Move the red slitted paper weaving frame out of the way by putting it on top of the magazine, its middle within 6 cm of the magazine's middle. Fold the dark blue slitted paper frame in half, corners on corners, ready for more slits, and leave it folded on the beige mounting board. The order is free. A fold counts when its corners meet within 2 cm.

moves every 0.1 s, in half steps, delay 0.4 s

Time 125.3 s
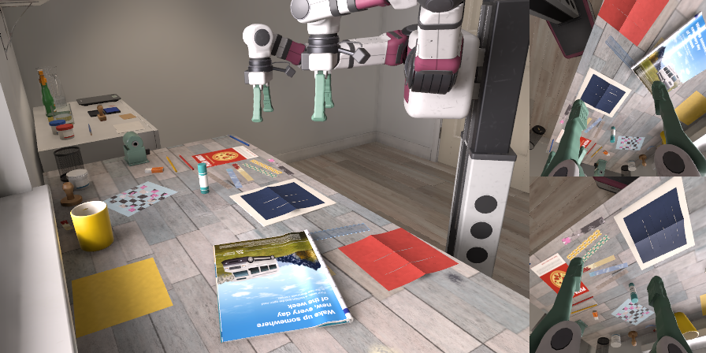C523 R495574545500600500473500404100e545537575 L530556474500600500473500404100e571494432

hold
R500496500 L500496500
R500486500e500486500 L500486500e500486500
R500472500e500474500 L500472500e500470500
R502460500e500462500 L502460500e500460500
R502452500e500454500 L502452500e502456500
R500446500e500448500 L502446500e504454501
R500452500e500454500 L500452500e502456500
R500458500e500458500 L500458500e500458502
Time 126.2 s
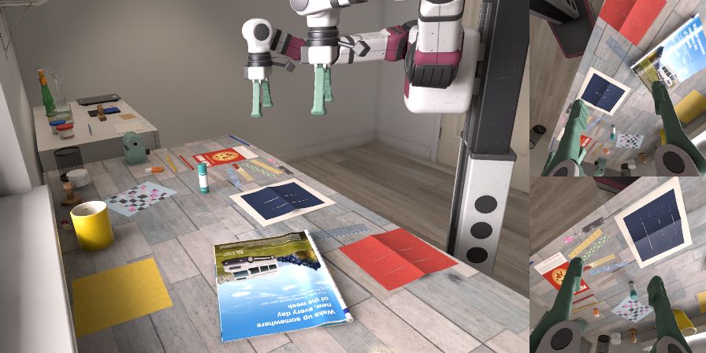C523 R495570545500600500473500404100e545534575 L530551474500600500473500404100e571491432

R500464500e500462500 L500462500e500460500
R500460500e500460500 L500460500e500460500
R500460500e500460500 L500460500e500460500
R500460500e500462500 L502462500e500460500
R502460500e500460500 L502460500e500460500
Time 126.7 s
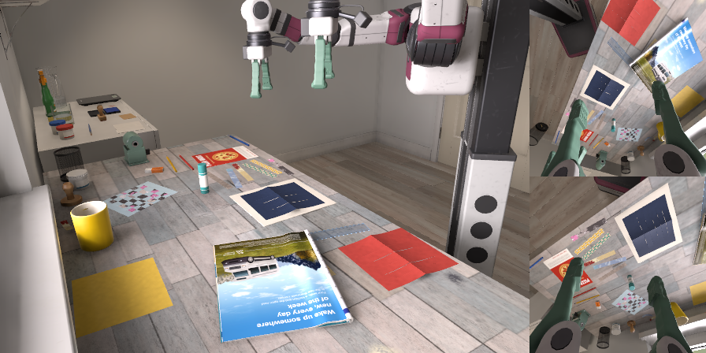C523 R495557545500600500473500404100e545521575 L530538474500600500473500404100e572478432

R502460500e500460500 L500460500e500460500
R500462500e500462500 L500462500e500460500
R500468502e500466500 L500468500e498462500
R500478500e500478500 L500478500e496470499
hold
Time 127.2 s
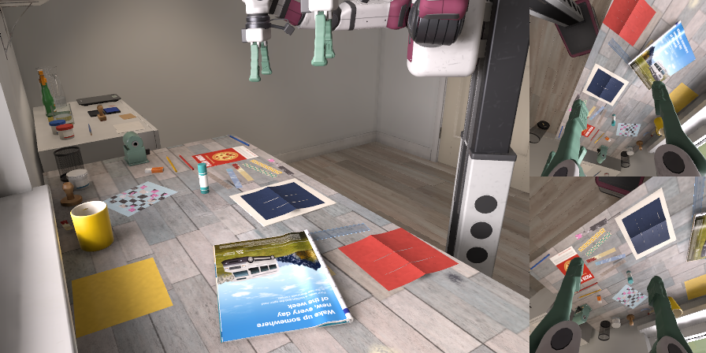C523 R495545545500600500473500404100e545510575 L530527474500600500473500404100e572467432

hold
hold
hold
hold
L490528489502482500460
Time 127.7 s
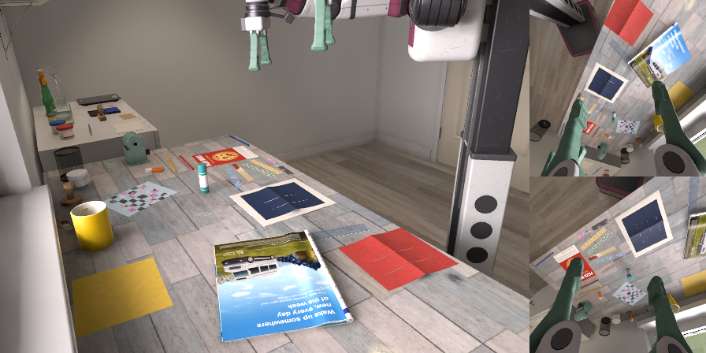C523 R495540545500600500473500404100e545502575 L530521474500600500473500404100e571459432

L479558478504462501460
R498500500 L475578469506450500460
L474586464506444500500
L482590464504444501500
L492590467502444500460
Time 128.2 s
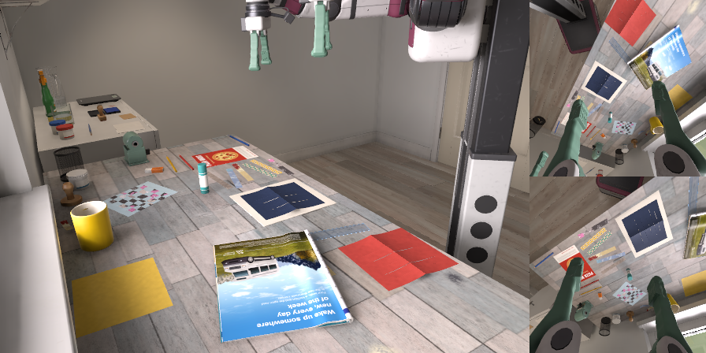C523 R495539546500600500473500404100e545502575 L529525473500600501483501401100e570461430

L500590469502442499460
L506590469502442499460
L512590468502444499461
L519590466502442499500
L527588468500442498500
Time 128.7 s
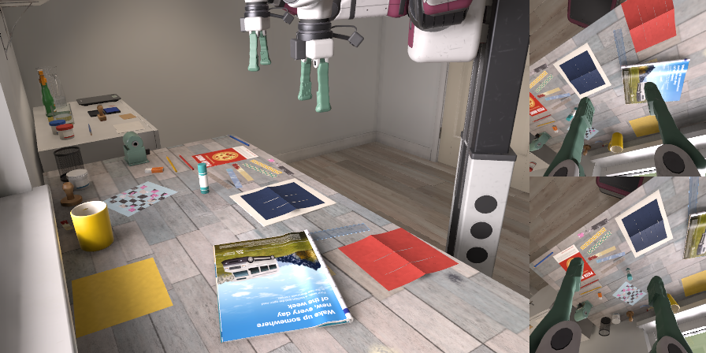C523 R495539545500600500473500404100e545502575 L524550463499600506536506407076e567481422

L533584469500444498500
L539582469499444496500
L547582471499442496500
L553580470499442496500
L559578472497444495500
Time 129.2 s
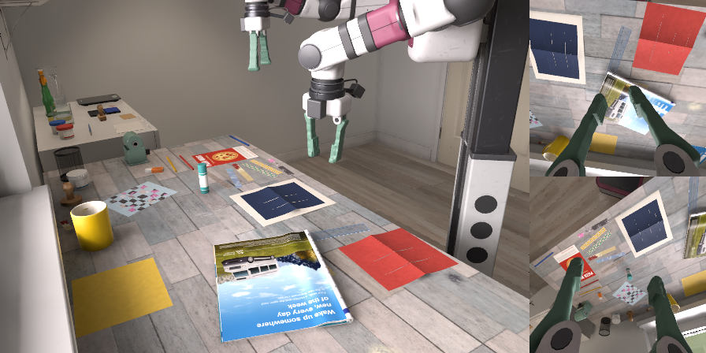C523 R495539545500600500473500404100e545502575 L529576454497600508580507440032e574498416

L565574473497444497500
L570570475497444497500
L576566476495444495500
L578560479495446495500
L566546484495456497500
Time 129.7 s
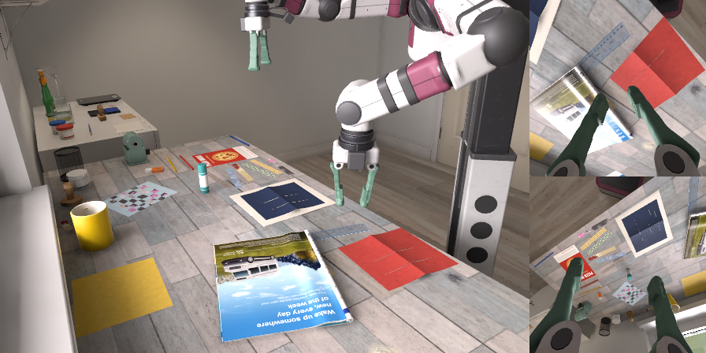C523 R495539545500600500473500404100e545502575 L544599446498600505600503492032e588515415

L550532490494468499500
L528516495496484499500
L509504498500496498500
hold
L498500501500500500500
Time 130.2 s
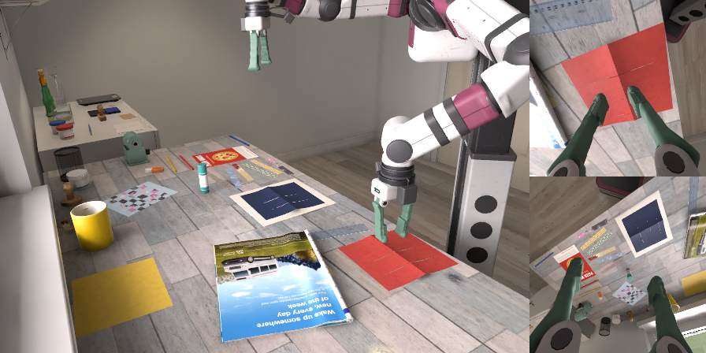C523 R495539545500600500473500404100e545502575 L563615440499600500592500539032e605524418

hold
hold
L500516502
L497532503
L498534501
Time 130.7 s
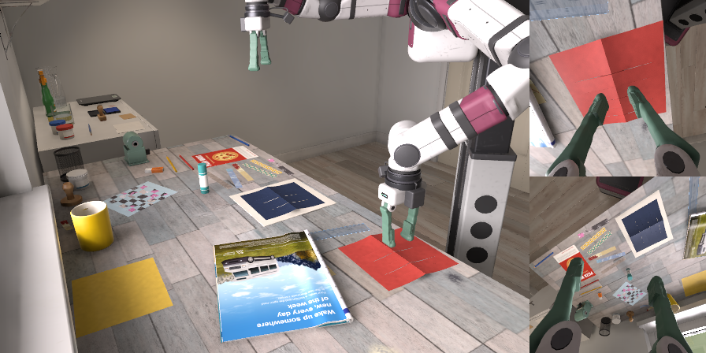C523 R495539545500600500473500404100e545502575 L565617439500600500590500543032e607525418

L500530500
L502524500
L500518502
L500512500
hold
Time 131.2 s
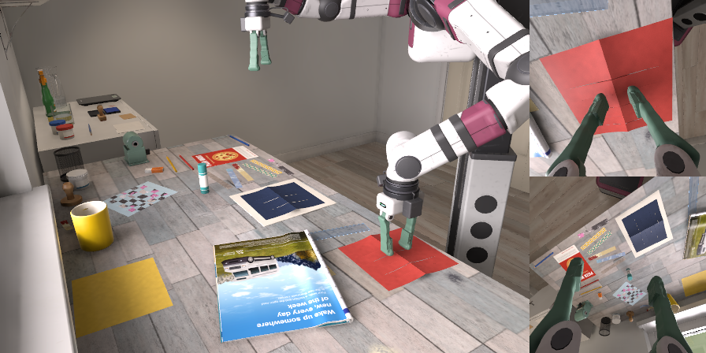C523 R495539545500600500473500404100e545502575 L565623440500600500590500543032e609531421

hold
hold
L500510500500500500490
L500510500500500500490
L500510498500498500490
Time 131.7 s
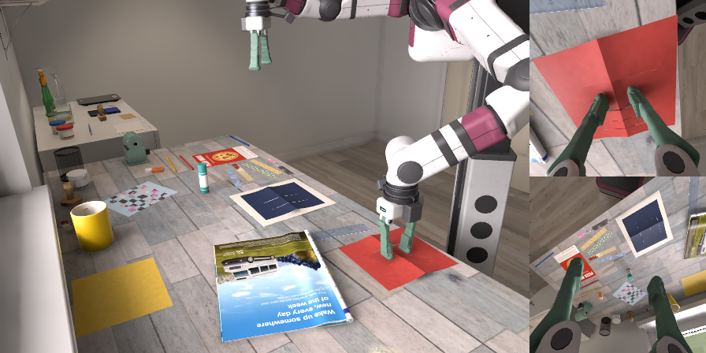C523 R495539546500600500473500404100e545502575 L565625440500600500590500543032e610534423

R499500498
hold
L499508498500500500490
L499508498500500500490
L499508498500500500491
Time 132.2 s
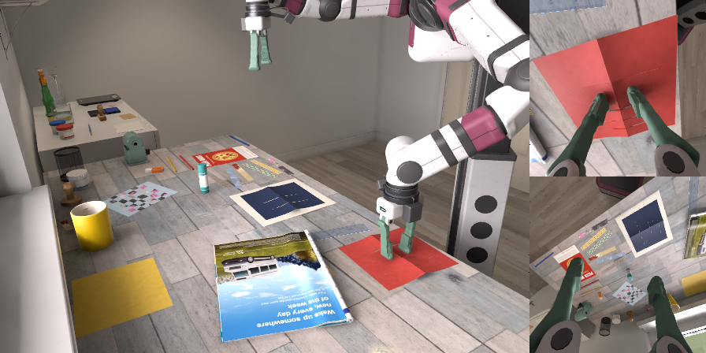C523 R495539546500600500473500404100e545502575 L565625440500600500590500543031e610534423

L500506498500500500493
L500506498500500500495
hold
L500504500
R497498503 L500500500
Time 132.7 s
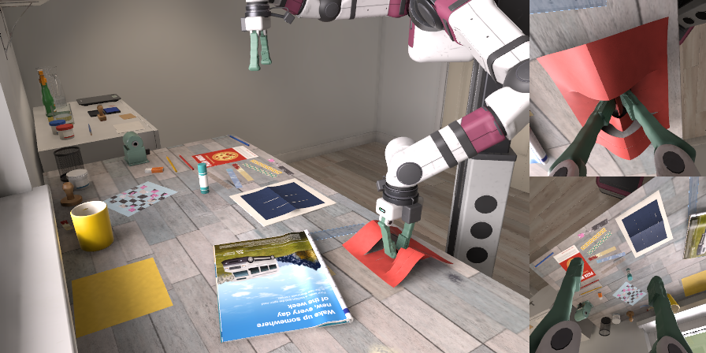C523 R495539545500600500473500404100e545502575 L565625440500600500590500543008e610535423

R482490520497506505500 L500484500
R466480543491512510500 L500464500
R457474561488514514500 L500446500
R457470570488514514500 L498438501
R464474561491512512500 L472450495498504501500
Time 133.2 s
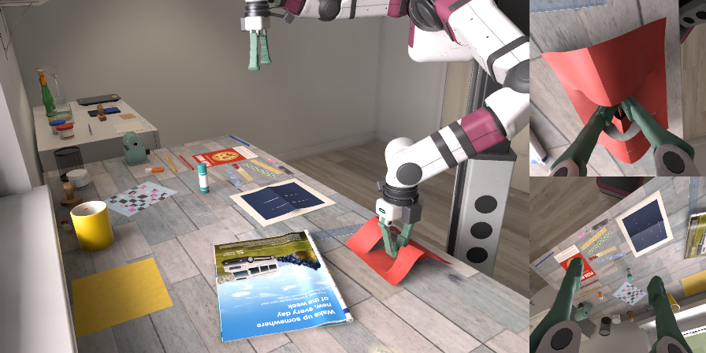C523 R495539546500600500473500404100e545502575 L565625440500600500590500543002e610535423

R473480543493510511500 L444468486497506503500
R485488519 L421478478497510505500
L409482475494512507500
L405486476494512507500
L407490476494512507500
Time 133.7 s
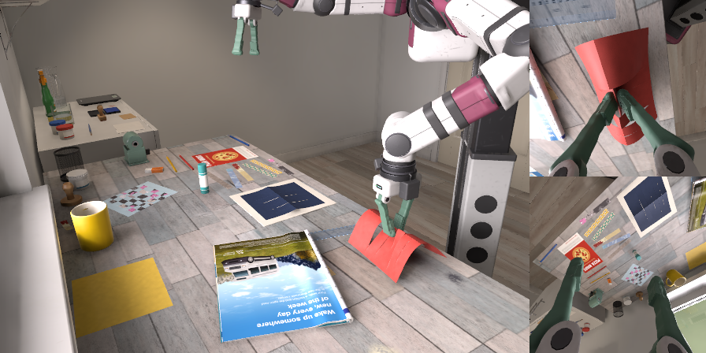C523 R484532562488599491462487409100e543499587 L561611439499600498591501541002e604521417

R501500502 L407494476492512508500
L405496476492512508500
L405502476494512507500
L405508476492512508500
L405512476492512508500
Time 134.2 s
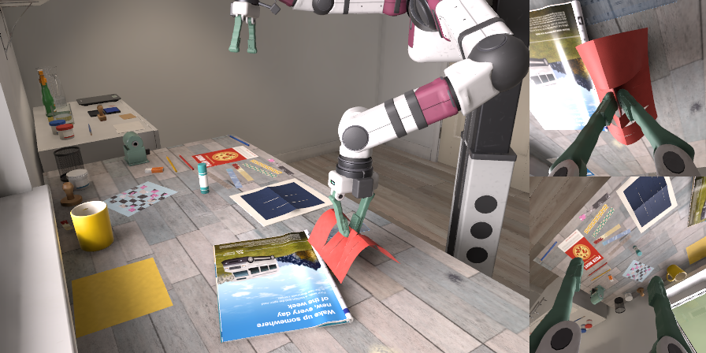C523 R483531563486599490461485409100e543498588 L536607432494600494595508531002e590524417

L409514477492512506500
L426518481494510507500
L446520486494508507500
L473532493
L494540499
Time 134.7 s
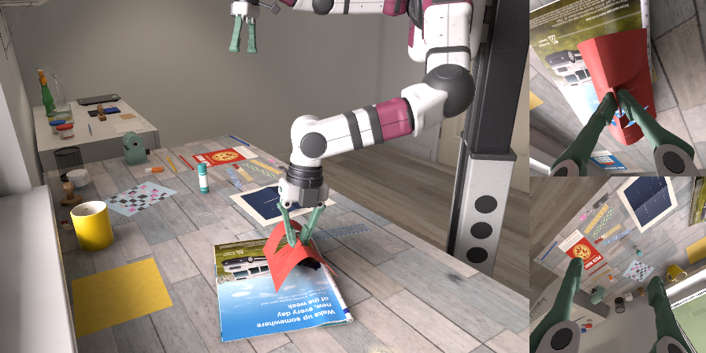C523 R483531563486599490461485409100e543498588 L509609425487599490597515519002e575536424

L502528499
L502510500
L500502500
hold
hold
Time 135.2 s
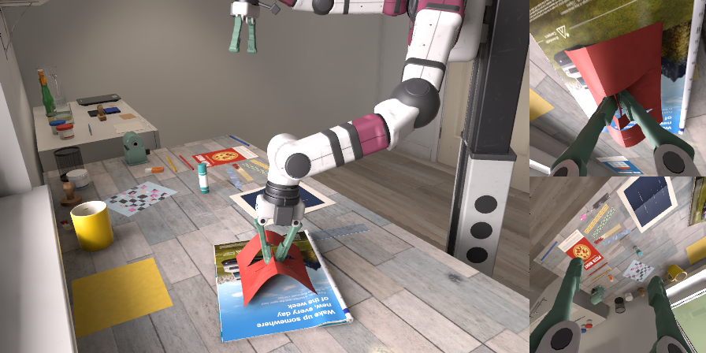C523 R483531563486599490461485409100e543498589 L499617423484598488597518514002e565542432

L500500500500500500540
L502500500500500500540
L502500500500500500540
L500500500500500500540
L500498500500500500540
L500498500500500500540
L500500500500500500540
L500500500500500500540
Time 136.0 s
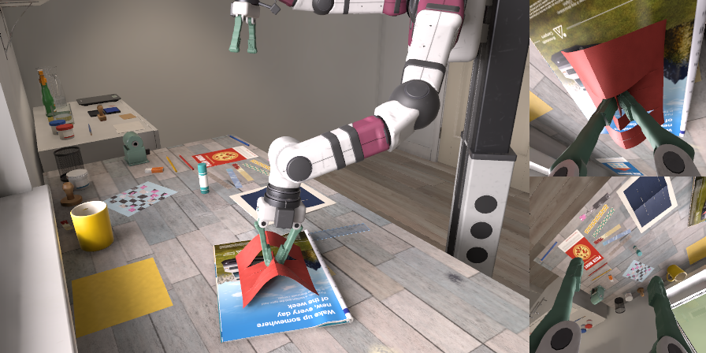C523 R483531563486599490461485409100e543498588 L500617423483598487597518514002e565543433

L500500500500500500540
L500500500500500500540
L500500500500500500534
hold
hold
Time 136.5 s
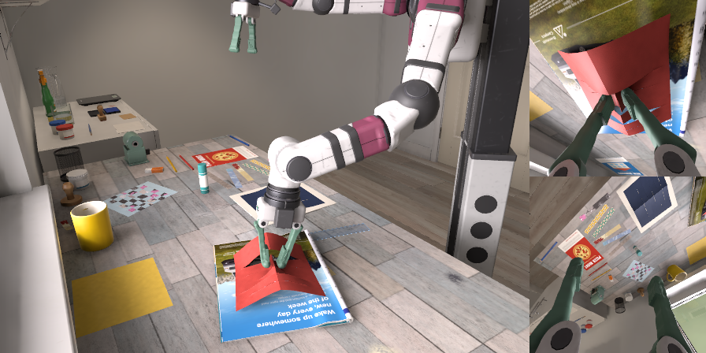C523 R483531563486599490461485409100e543498588 L499617423483598488597518514018e565543433

hold
hold
hold
hold
hold
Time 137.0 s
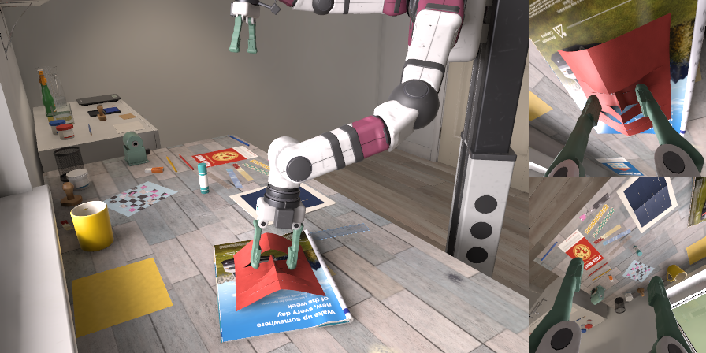C523 R483531563486599490461485409100e543498588 L499617423483598488597518514056e564543433

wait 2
L501496502
L509480506
L516462510
L520456511
L518456517
L510466542504498499500
L501476570509494498500
L495484592513492497500
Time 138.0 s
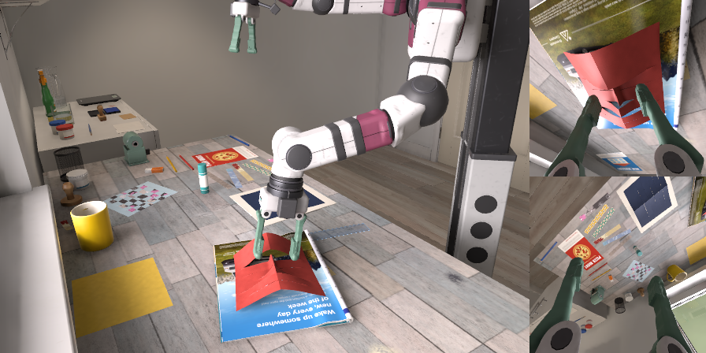C523 R483531563486599490461486409100e543498588 L501612424483598487597519514056e567541430

L494488604513492497500
L497492609513492497500
L496494611515490498500
L497498609515490498500
L497502609513492497500
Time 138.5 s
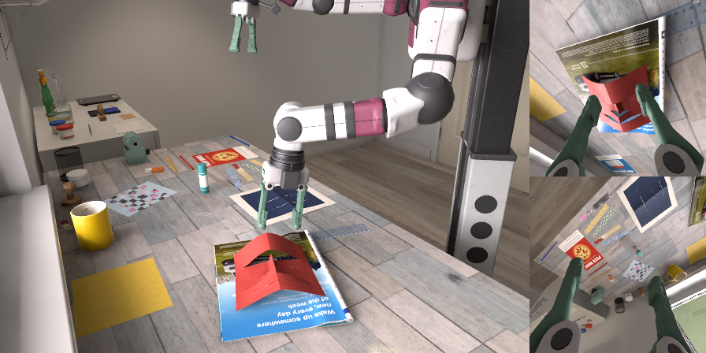C523 R483531563486599490461486409100e543498588 L503604441484599493597517520056e569539429

L495506608513492497500
L495510610515490498500
L497512609515490498500
L497514607513492497500
L495518606513492497500
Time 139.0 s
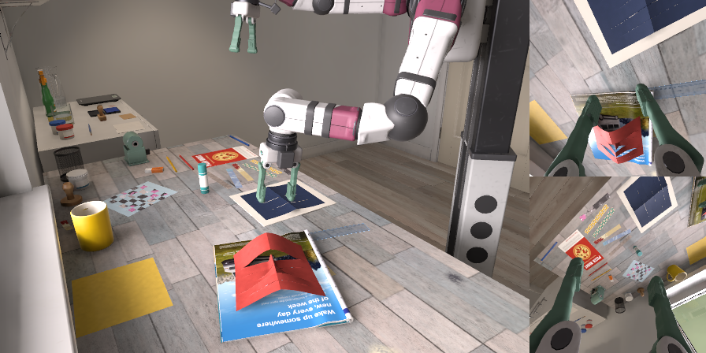C523 R483531563486599490461486409100e543498588 L502604472486599504595512530056e563551441

L495522606513490499500
L496524604513490499500
L497528600513492499500
L498528582513494499500
L499522560508496500500
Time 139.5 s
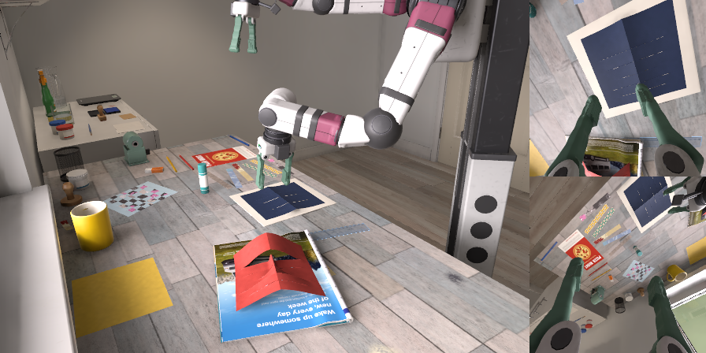C523 R483531563486599490461486409100e543498588 L500608502488598516592505539056e558562461

L501512529504498501500
L500504506
hold
hold
hold
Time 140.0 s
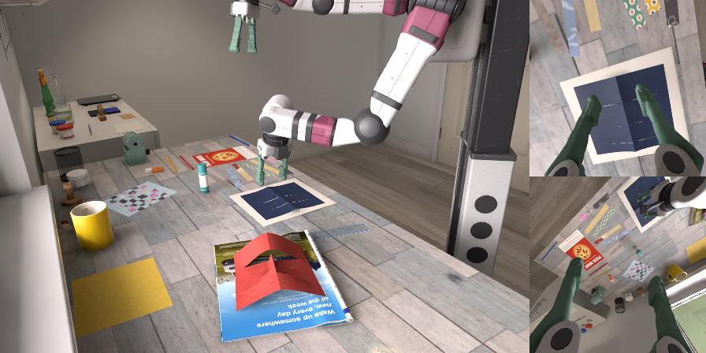C523 R483531563486599490461485409100e543498588 L499615524488596524589500545056e558566480

hold
L504516499
L507534498
L505536497
L502530499
L500524500
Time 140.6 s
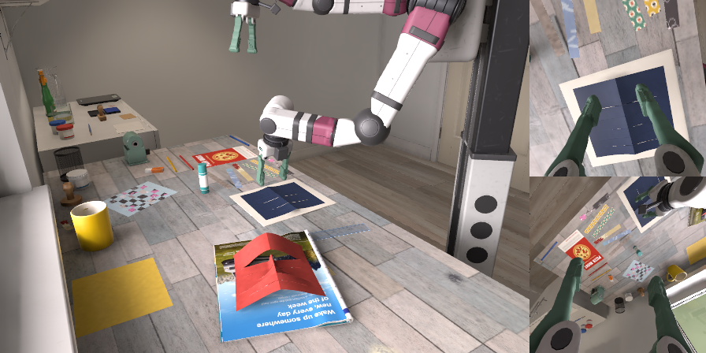C523 R483531563486599490461485409100e543498588 L499615524487596524589500545056e558566480

L500518500
hold
L500510498
hold
hold
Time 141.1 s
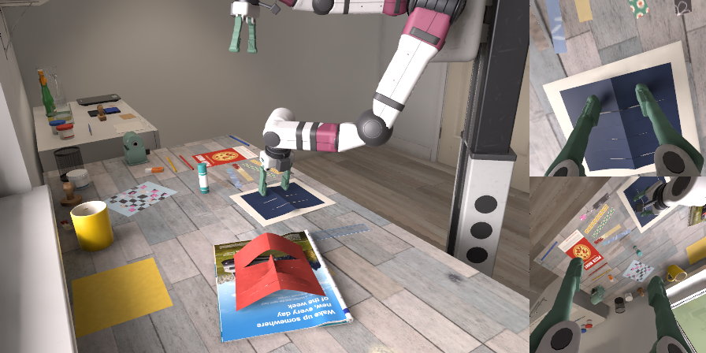C523 R483531563486599490461485409100e543498588 L500624524488596524589500545056e560567481

L500510498500498500490
L500510498500498500490
L500508498498500500490
hold
L499510498500500500490
L499508498500500500490
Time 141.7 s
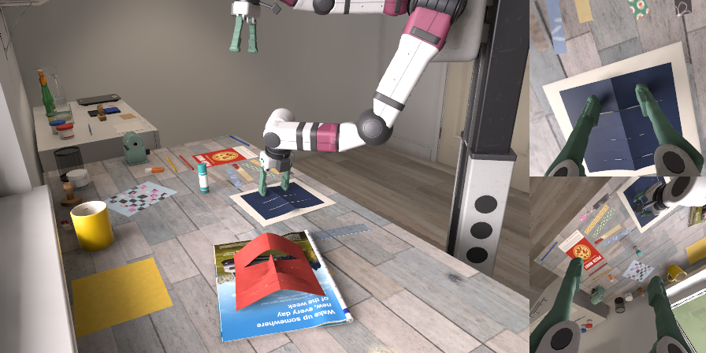C523 R483531563486599490461485409100e543498588 L500624524487596525589500546056e559567481

L500508498498500500490
L500508498498498500490
hold
L500508498500500500497
hold
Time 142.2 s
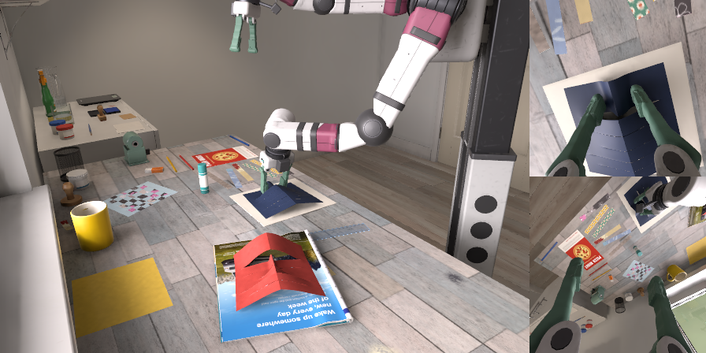C523 R483531563486599490461485409100e543498588 L500624524487596525589500545039e559567481

hold
L499502498498500500490
L499496498498500500490
L500486500500500500490
L500480498500500500492
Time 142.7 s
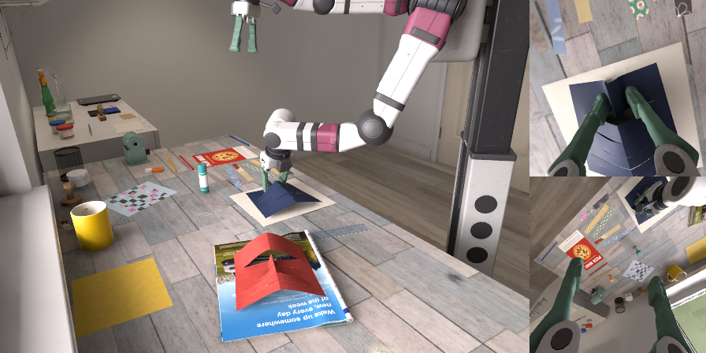C523 R483531563486599490461485409100e543498588 L500624524487596525589500546027e560567481

L500474498500500500492
L500470500500500500492
L500466502
L500466502500500500494
L500470500
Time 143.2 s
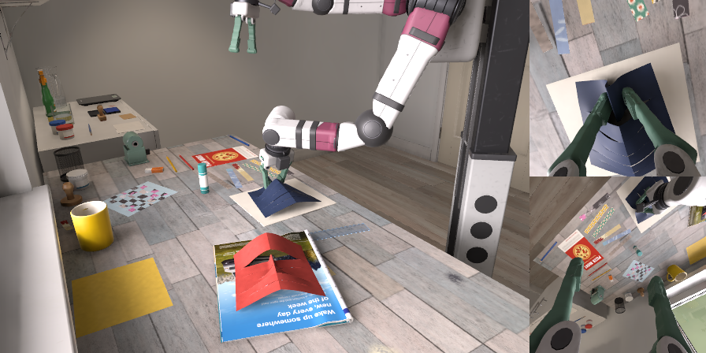C523 R483531563486599490461485409100e543498588 L500622524488596524589500546017e560567481

L502472500500504500500
L510472501500522500500
L520474503500542498500
L522482504500550498500
L522490504500550500500
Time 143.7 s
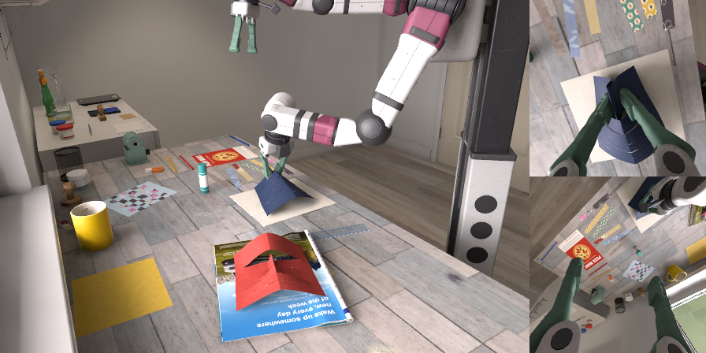C523 R483531563486599490461485409100e543498588 L500613524487596524589500546008e559566479

L522496502500550500500
L524500502500550498500
L524504504500550498500
L520508503500548500500
L512520501498530500500
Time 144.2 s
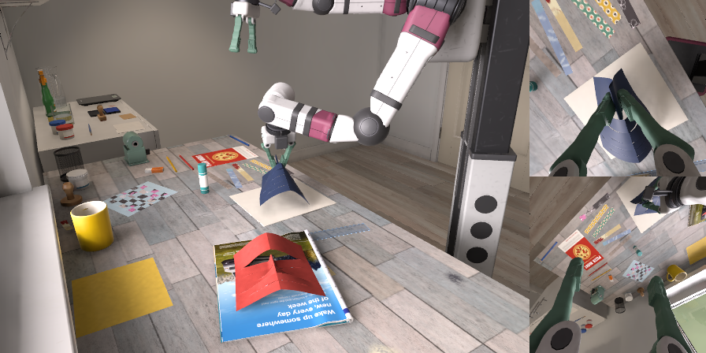C523 R483531563486599490461485409100e543498588 L505607524496596527599500511002e557565478

L506528500
L502520500500500500500
hold
hold
hold
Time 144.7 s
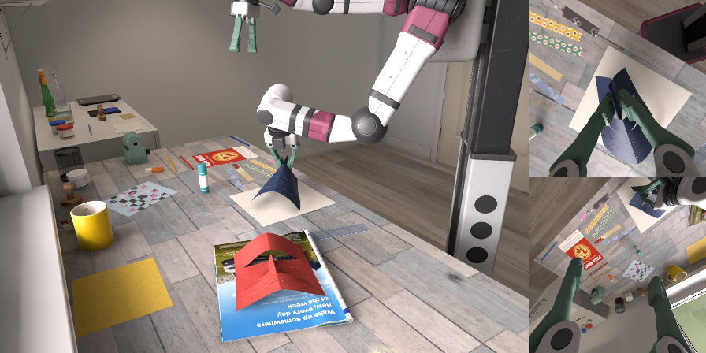C523 R483531563486599490461485409100e543498588 L510609525508596526595500469002e556565480

L500504500500500500540
L500508500500500500540
L500506500500500500540
L500504500500500500540
L500502500500500500540
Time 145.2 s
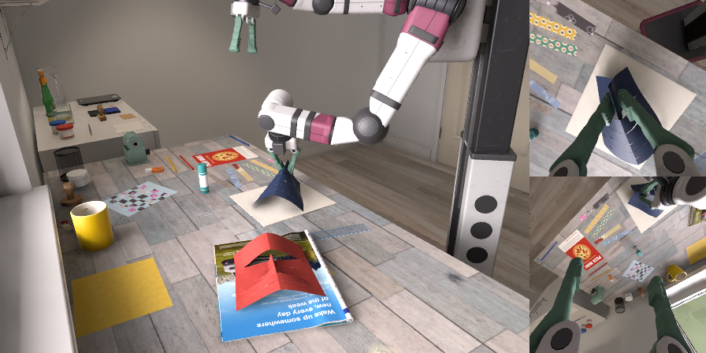C523 R483531563486599490461485409100e543498588 L510612525508596526595500469002e557566480

L500498500500500500540
L500490500500500500540
L500480500500500500540
L500472500500500500540
L499470496498500501540
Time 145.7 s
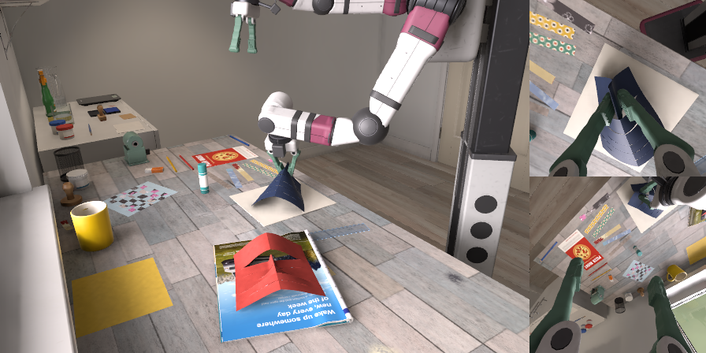C523 R483531563486599490461485409100e543498588 L510613525509596526595500469002e557566480

L490484468491500504537
L480500439484500504500
L478508426480500505500
L477510430480500507500
L486506457486500505500
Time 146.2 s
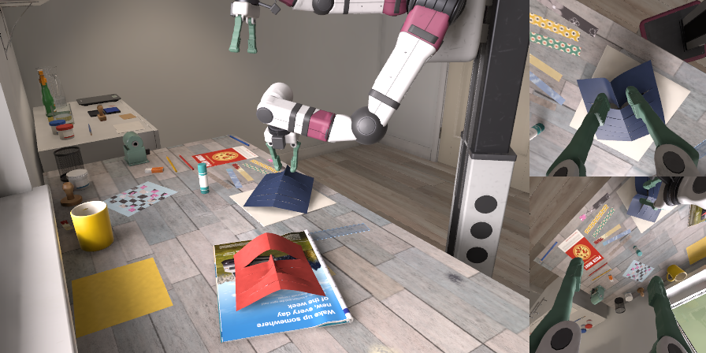C523 R483531563486599490461485409100e543498588 L510607524507597524595500469032e556565480

hold
hold
hold
L500500500
hold
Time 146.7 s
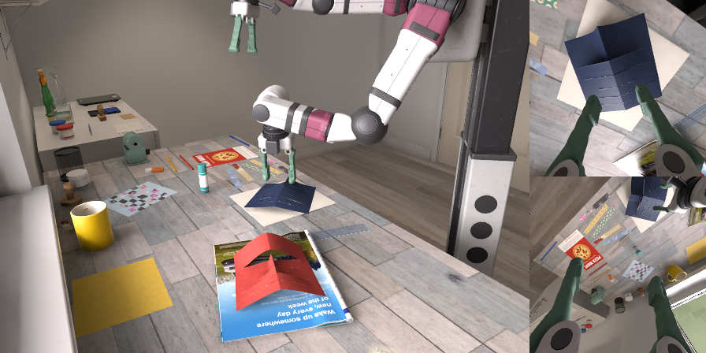C523 R483531563486599490461486409100e543498588 L505609508503599510595500469056e554563472

L501512502
L506532510500498500500
L507548514500496500500
L507550514500496500500
L506546510500496500500
L503536505
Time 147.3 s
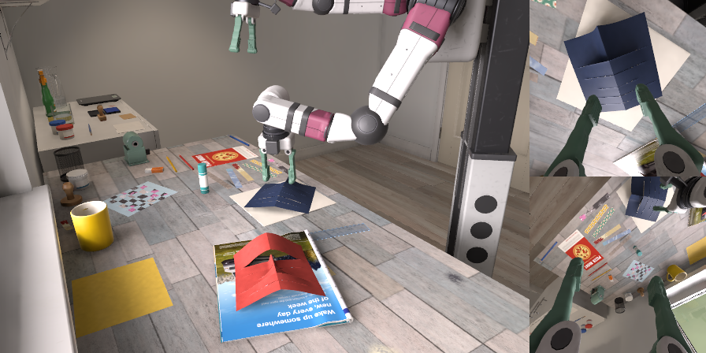C523 R483531563486599490461486409100e543498588 L505610509503599510595500469056e555563473

L502526500
L500520500
L500514500
hold
hold
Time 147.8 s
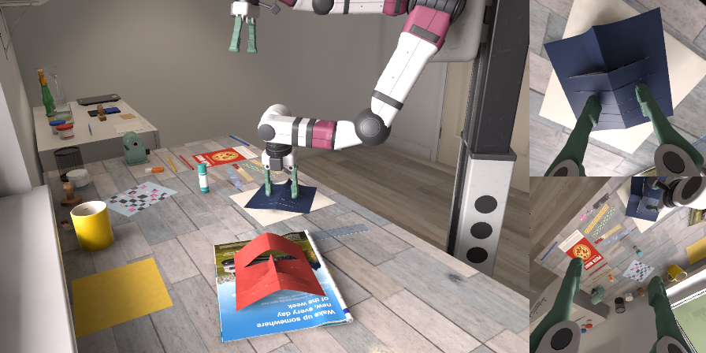C523 R483531563486599490461485409100e543498588 L506622512503599510596499472056e557566477

hold
L500510498500500500490
L500510498500500500490
L500508498500500500490
hold
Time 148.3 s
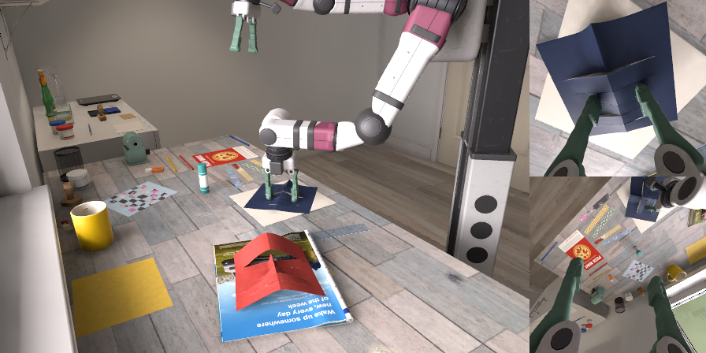C523 R483531563486599490461485409100e543498588 L506624512503600510596500472056e557566478

hold
L500510498500500500490
L500510498500500500490
L500508498500500500490
L500508498500500498490
L500508498500500498490
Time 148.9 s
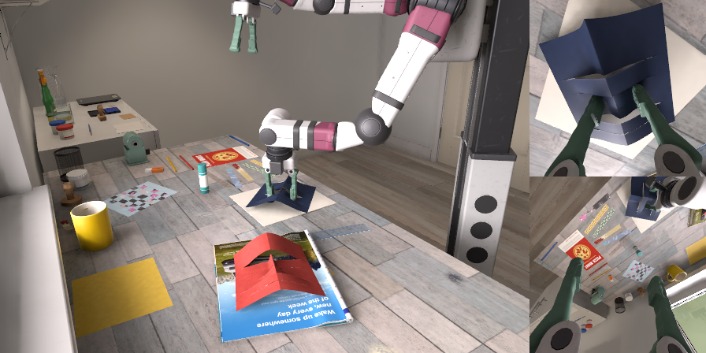C523 R483531563486599490461485409100e543498588 L506624512503600510596500472046e558566478

L500508498500500500490
hold
hold
L500508498
hold
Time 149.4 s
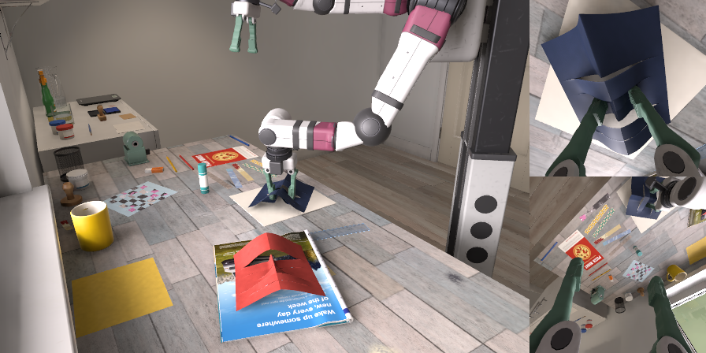C523 R483531563486599490461485409100e543498588 L506624512503599510596500472033e557566478

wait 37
L500502498500500500490
L500496498500500500490
L500488498500500498490
L500480498
L500472500
L502470500
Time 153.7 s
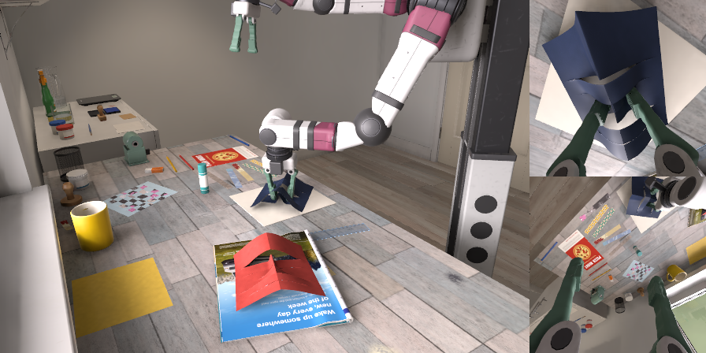C523 R483531563486599490461485409100e543498588 L506624512502600510596500472027e558566478

L502468500500500500490
L500466500500500500492
L500468500500500500492
L498470500501500504494
L486462490508504525500
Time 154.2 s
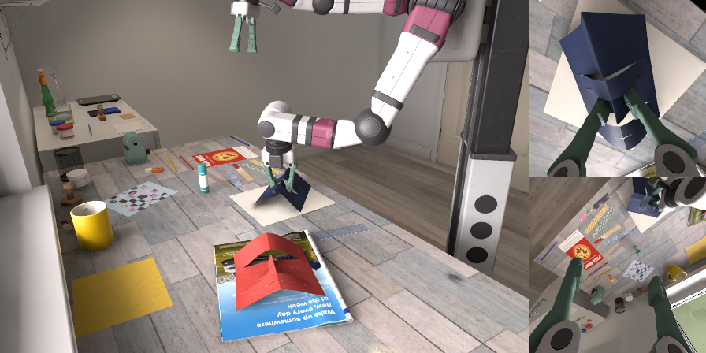C523 R483531563486599490461485409100e543498588 L506618511503599510596500472017e557565476

L475454483515506547500
L475466492520504565500
L479486503525502572500
L486504505523500570500
L497518503520500561500
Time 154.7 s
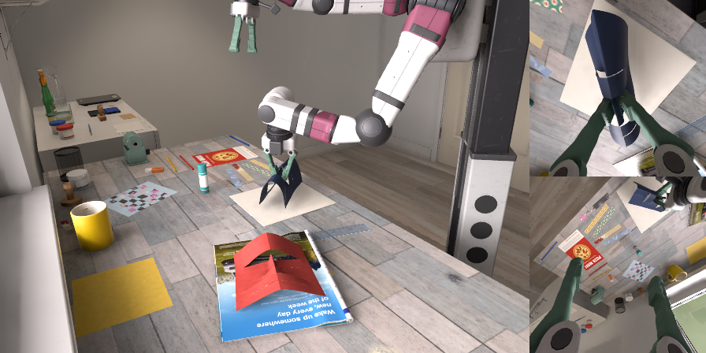C523 R483531563486599490461485409100e543498588 L505609511494599512595509471002e558565472

L516526496511500536500
L534530488
L541532484
L543530486500500502500
L542530488
